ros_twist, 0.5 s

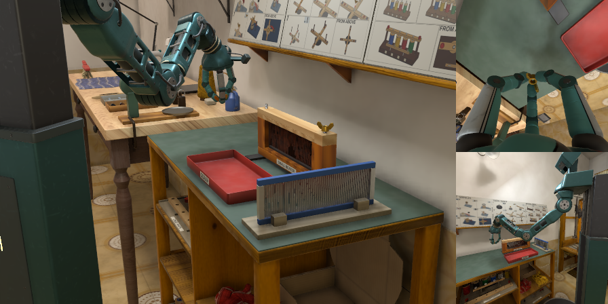R 668 41 173, 17 1 -99, -91 39 -15, 13, tips 0 -14 152, 14 8 152, -13 8 152. Base. Camera -702 -752 481, 83 47 -29, 48 -87 -3

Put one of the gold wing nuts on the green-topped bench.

twist: {linear: {x: -0.030, y: 0.108, z: -0.154}, angular: {x: -0.04, y: 0.29, z: 0.24}}
gripper: {position: 0.000}
thumb: {thumb_x: 0.000, thumb_y: 0.000, thumb_z: 0.000}
index: {index_x: 0.000, index_y: 0.000, index_z: 0.000}
middle: {middle_x: 0.003, middle_y: 0.000, middle_z: -0.001}
cmd_vel: {linear: {x: 0.000, y: 0.000}, angular: {z: 0.000}}
